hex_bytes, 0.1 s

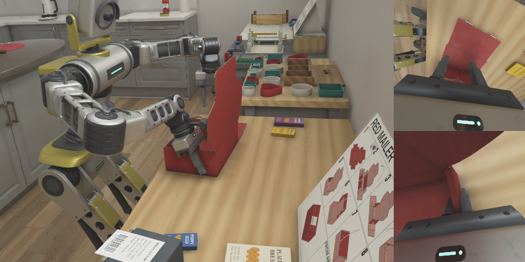R -12 547 974, 38 91 -14, -34 0 -94, 9. L 32 464 1315, 0 100 -6, 99 0 -15, 48. Base. Camera 570, -2 40 92, 100 5 0

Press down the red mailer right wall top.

80083A8008338177ABED98E082786C7F68317DB90C800800800
